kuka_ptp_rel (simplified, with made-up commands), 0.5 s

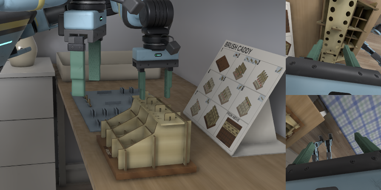R joints 146 54 -89 107 -70 105 -124, 462 -276 1041, 0 1 -100, 1 -100 -1, 110. L joints 141 24 -106 89 107 -83 -6, 549 108 929, 1 0 -100, -93 -38 -1, 57. Torso joints 339. Base. Camera 637 -994 1200, -10 96 -24, 99 11 2

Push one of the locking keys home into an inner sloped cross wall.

R: PTP_REL {A1 0.05, A2 0.03, A3 0.03, A4 -0.07, A5 0.02, A6 0.06, A7 -0.07}
L: PTP_REL {A1 4.51, A2 18.85, A3 -0.86, A4 18.86, A5 -1.08, A6 -1.91, A7 0.23}
L: GRIP(17.2)
